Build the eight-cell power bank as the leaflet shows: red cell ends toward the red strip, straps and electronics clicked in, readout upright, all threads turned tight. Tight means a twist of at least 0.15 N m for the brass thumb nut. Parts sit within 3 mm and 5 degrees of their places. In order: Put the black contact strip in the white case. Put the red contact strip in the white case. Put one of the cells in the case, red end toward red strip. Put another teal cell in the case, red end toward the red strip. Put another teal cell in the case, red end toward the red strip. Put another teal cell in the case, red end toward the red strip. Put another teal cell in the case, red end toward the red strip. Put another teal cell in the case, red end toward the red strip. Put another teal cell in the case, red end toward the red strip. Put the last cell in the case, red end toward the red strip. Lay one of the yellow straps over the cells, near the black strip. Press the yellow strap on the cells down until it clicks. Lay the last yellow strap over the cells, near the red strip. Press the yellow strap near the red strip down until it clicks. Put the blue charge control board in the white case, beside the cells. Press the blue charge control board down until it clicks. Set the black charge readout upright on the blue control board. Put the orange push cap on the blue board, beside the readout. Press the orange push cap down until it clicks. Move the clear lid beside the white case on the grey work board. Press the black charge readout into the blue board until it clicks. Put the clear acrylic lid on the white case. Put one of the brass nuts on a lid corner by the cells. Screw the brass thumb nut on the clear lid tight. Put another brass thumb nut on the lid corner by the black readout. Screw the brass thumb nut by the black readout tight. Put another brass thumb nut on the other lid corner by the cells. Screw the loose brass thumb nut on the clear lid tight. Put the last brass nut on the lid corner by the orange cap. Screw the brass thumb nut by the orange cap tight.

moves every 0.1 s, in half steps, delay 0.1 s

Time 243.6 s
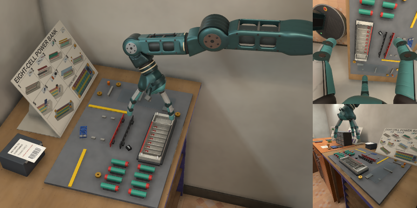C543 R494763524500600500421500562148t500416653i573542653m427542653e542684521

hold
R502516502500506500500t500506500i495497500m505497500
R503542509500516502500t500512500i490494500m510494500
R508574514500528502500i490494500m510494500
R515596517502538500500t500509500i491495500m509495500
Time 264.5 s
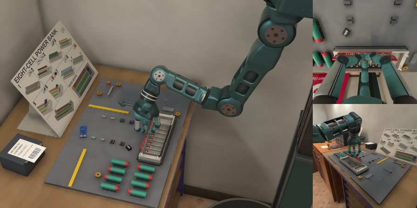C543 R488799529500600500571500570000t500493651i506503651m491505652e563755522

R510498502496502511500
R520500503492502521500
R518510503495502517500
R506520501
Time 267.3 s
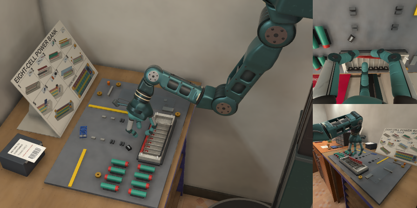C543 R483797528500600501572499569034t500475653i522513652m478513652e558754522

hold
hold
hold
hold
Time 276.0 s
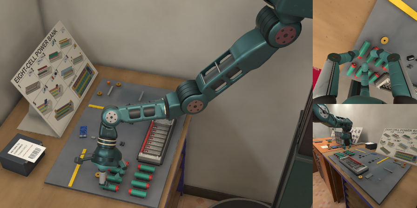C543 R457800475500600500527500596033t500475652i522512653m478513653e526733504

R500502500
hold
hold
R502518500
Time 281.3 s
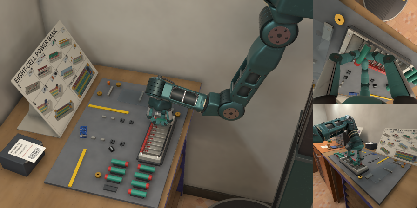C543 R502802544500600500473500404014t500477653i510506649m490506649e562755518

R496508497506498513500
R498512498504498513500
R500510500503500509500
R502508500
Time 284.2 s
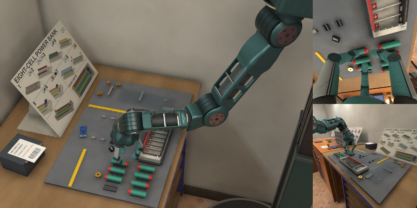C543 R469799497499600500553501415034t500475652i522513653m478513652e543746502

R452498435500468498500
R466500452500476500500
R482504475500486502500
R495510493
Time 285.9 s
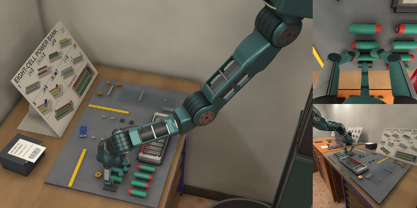C543 R460808483500600500570500429034t500475652i522513653m478513652e532737494

R500500500498500500500
hold
hold
hold
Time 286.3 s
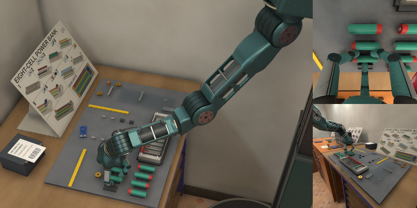C543 R460809483500600500570500429034t500475652i522513653m478513652e532736494

Rt500503500i497498500m503499500
Rt500505500i496497500m504498500
hold
Rt500499500i495497500m504498500
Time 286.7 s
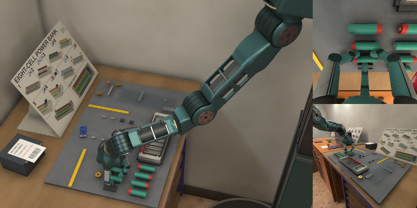C543 R460809483500600500570500429030t500477652i520512653m480512652e532736494

Rt500501499i498499499m502499499
Rt500505498i494497497m506497497
R500500500t500507498i493496496m507496497
Rt500505498
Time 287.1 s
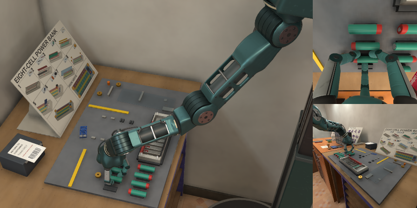C543 R460809483500600500570500429026t500479652i518510652m481511652e532736494

R500494500t500504498i493496496m508495496
R500474500t500504498i492496496m510494495
R505454507
R525450533t500504499m509495496
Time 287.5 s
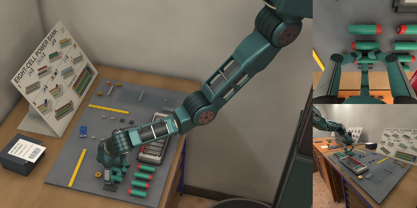C543 R459807484500600500570500429021t500482651i515509651m481511652e533737494

R543458558t500505498i494496497m510494495
R558476579t500506498i493496497m511493495
R564490588t500506497i491495496m513493494
R566500590t500506497m514492493
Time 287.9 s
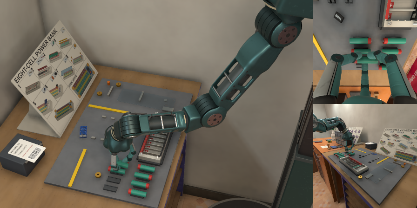C543 R467799494500600499570500429020t500483651i514508650m481511652e543746501

R564502588i492495496
R564502588
R562500588
R564500590
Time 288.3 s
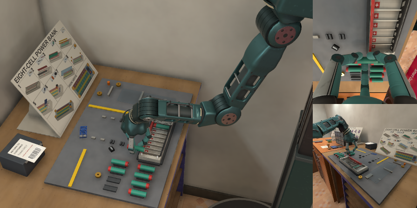C543 R481799512500600499570500429018t500485650i512507650m481511652e557754510

R562500588
R563500586
R558500579
R548500565t500501499i497498498m510494495
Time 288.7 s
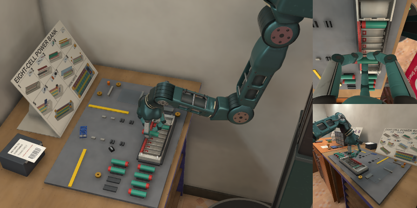C543 R494799531500600499570500429018t500485650i512507650m481511652e570757515

R535502546
R518508525
R505516509
R500516500t500502500
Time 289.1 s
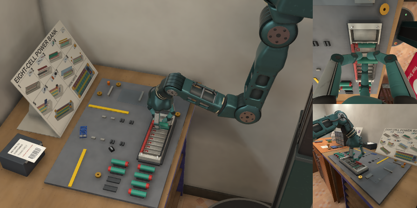C543 R502799541500600499570500429019t500484650i513507650m480511652e577758517

R498510498
hold
R500500500
hold
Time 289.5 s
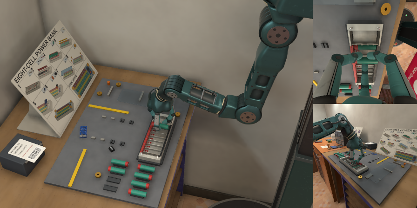C543 R502802541500600500570500429019t500484650i513507650m480511652e577758516

hold
R500500500502500500500
R499506504503498507500
R499512506504496513500
R501514506504498513500
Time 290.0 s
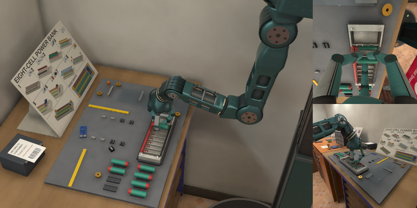C543 R501803542497600501571503430019t500484650i513507650m480511652e578758516

R502510502503500509500
R502508500
R502508498498500498500
R500510500498500489500
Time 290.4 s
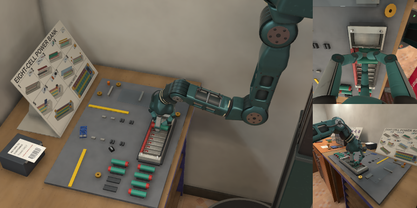C543 R502805542492600502571507430019t500484650i513507650m480511652e582759515

R498510502496500485500
R498506500496500489500
Rt500502499i496498498
Rt500503499i494497497m512493494
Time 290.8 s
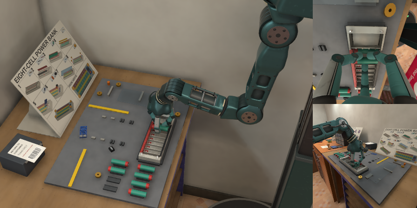C543 R501806542499600500571500430018t500485650i513507650m480511652e578758516

Rt500504498i493496496m514492493
R502504500
Rt500501499i497498498m510494495
Rt500494502i504502502m503498499
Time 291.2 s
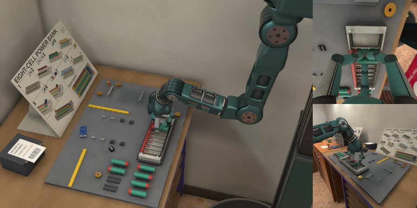C543 R501806542500600500571500430017t500486649i512507649m480511652e578758516

Rt500490503i509505503m499501500
Rt500489503i510506503m498501500
Rt500488504i510506503
R500500502t500489504i509505503
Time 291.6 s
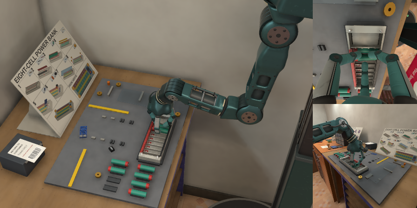C543 R502806542499600500571500430026t500480650i517510651m479512652e578758516

R498484498t500491503i509505503
R490466488t500493502
R468464462t500500501i501500500
R448476434t500504499i497498499
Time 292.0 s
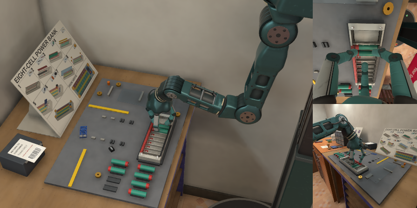C543 R500801540500600500571500430040t500470654i526515653m478513652e577758516

R435490418
R432496413t500503499
R431498415500502500500i498499500
R431498415
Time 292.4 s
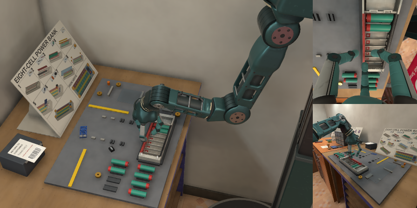C543 R487799523500600500571500430035t500474653i523513653m478513652e566756514

R431500415
R431500415
R433498416500502500500
R436498420
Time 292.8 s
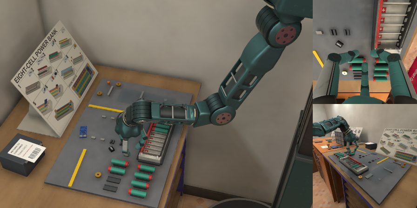C543 R472799506500600500571500429034t500475653i522513653m478513652e551751508

R448498434
R461500453
R480506474
R493510493
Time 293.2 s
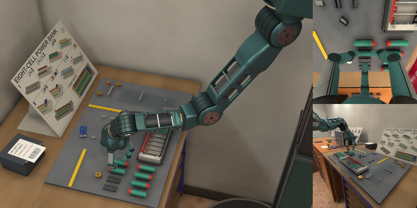C543 R462799493501600501570500429034t500475653i522512653m478513652e538743500

R500510500
R500506502
hold
hold
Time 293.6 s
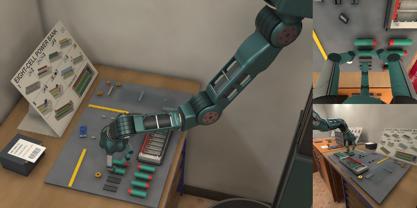C543 R462801493500600500570500429034t500475653i522512653m478513652e537742500

hold
R502518498
R502534498
R502542498
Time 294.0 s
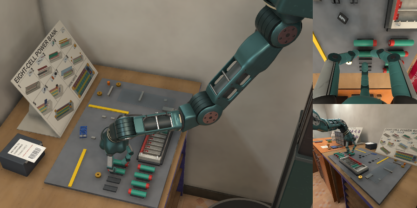C543 R462803493500600500570500429034t500475653i522512653m478513652e537742500

R500536500
R500522500
hold
hold
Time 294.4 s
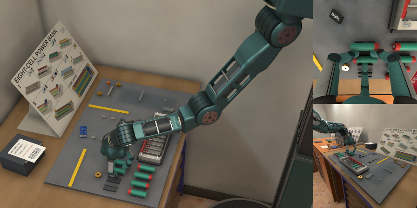C543 R462809493500600500570500429034t500475653i521512653m478513652e537741499

R500500500
Rt500504500i497498500m502499500
Rt500506500i495497500m504498500
hold
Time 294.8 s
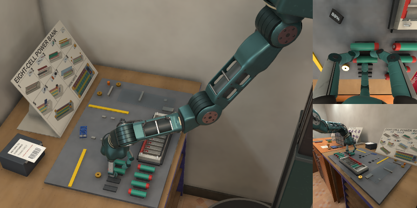C543 R462809493500600500570500429031t500476653i520512653m479512652e537741499

Rt500504500i496498500m504498500
Rt500503499i497498499m503498499
Rt500506497i492495496m508495496
Rt500510495i487493493m513492493
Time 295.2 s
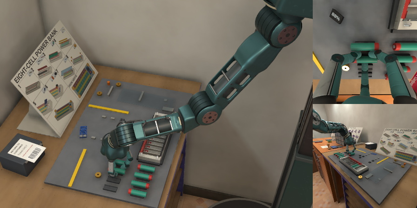C543 R462809493500600500570500429024t500481653i517510653m481511653e537741499

Ri488493493m515492492
R500496500t500509496i488493493m516491492
R500476500t500507497i489494494m515491492
R503456505i490495495
